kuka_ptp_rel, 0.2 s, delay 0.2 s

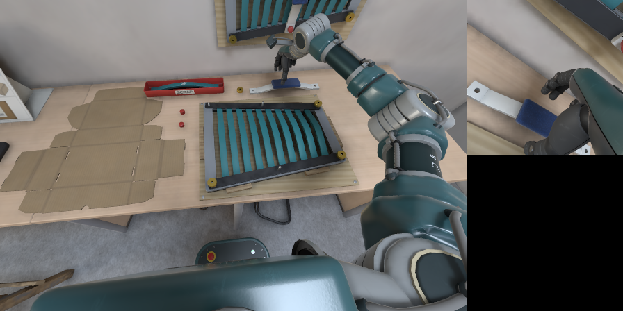R joints 73 42 -67 69 58 -62 28, 723 -257 85, -1 1 -100, 100 -2 -1, 72, tips 15 3 125, 24 91 125, 6 91 125, -9 40 66, -21 38 60. Torso joints 598. Base. Head -6 60. Camera 120 -10 533, 49 -5 -87, -10 -100 0

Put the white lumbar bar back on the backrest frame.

PTP_REL {A1 0.34, A2 0.06, A3 -0.81, A4 -1.28, A5 1.13, A6 0.90, A7 -1.11}
GRIP(73.1)
